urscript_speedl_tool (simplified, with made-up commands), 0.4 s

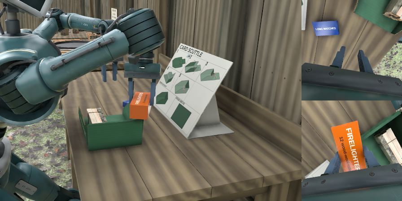R -21 324 919, -2 98 -21, -100 0 10, 55. L -165 341 1245, 1 100 -1, -86 1 -50, 34. Base. Camera 474, 1 33 94, 100 -3 0

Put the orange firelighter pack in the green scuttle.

right: speedl(in_tool([-0.089, 0.128, -0.044, 0.15, 0.00, -0.68]), a=5)
right: rq_move(131)
left: speedl(in_tool([0.000, 0.000, 0.000, 0.00, 0.00, 0.00]), a=5)
left: rq_move(176)
set_base([0.000, 0.000, 0.000])
